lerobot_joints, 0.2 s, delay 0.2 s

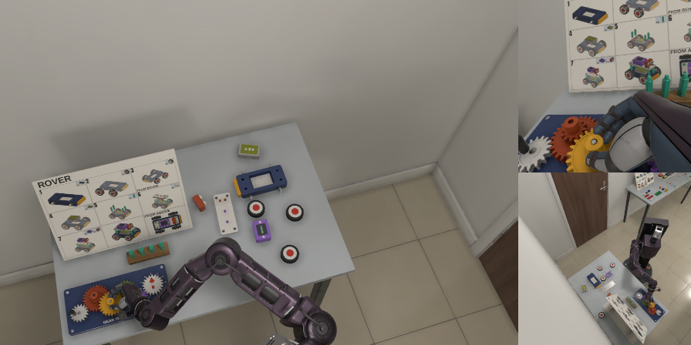R joints 108 7 -124 92 -135 67 -4, 624 53 49, 57 48 -66, 63 -78 -2, 19, tips 12 20 105, 20 52 106, 5 50 106, -8 36 47, -18 36 43. Torso joints 494. Base. Camera 32 224 1646, 26 -43 -87, -84 -55 2
{"j1.pos": 108.3, "j2.pos": 6.5, "j3.pos": -124.2, "j4.pos": 92.5, "j5.pos": -135.1, "j6.pos": 66.6, "j7.pos": -4.3, "grip.pos": 23, "thumb_x.pos": 12.4, "thumb_y.pos": 19.9, "thumb_z.pos": 105.2, "index_x.pos": 20.4, "index_y.pos": 52.2, "index_z.pos": 106.0, "middle_x.pos": 5.2, "middle_y.pos": 50.0, "middle_z.pos": 105.5, "ring_x.pos": -8.2, "ring_y.pos": 35.7, "ring_z.pos": 47.0, "little_x.pos": -18.5, "little_y.pos": 35.5, "little_z.pos": 42.8, "t1.pos": 494.5, "forward.pos": 0.0, "left.pos": 0.0, "turn_left.pos": 0.0}

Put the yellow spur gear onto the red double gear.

{"j1.pos": 111.7, "j2.pos": 8.6, "j3.pos": -122.8, "j4.pos": 94.3, "j5.pos": -132.2, "j6.pos": 66.6, "j7.pos": -6.9, "grip.pos": 79, "thumb_x.pos": 12.4, "thumb_y.pos": 1.1, "thumb_z.pos": 104.2, "index_x.pos": 19.9, "index_y.pos": 76.7, "index_z.pos": 104.8, "middle_x.pos": 5.3, "middle_y.pos": 80.3, "middle_z.pos": 104.1, "ring_x.pos": -8.2, "ring_y.pos": 34.6, "ring_z.pos": 52.2, "little_x.pos": -18.5, "little_y.pos": 34.5, "little_z.pos": 46.0, "t1.pos": 494.5, "forward.pos": -0.2, "left.pos": -0.1, "turn_left.pos": 0.0}
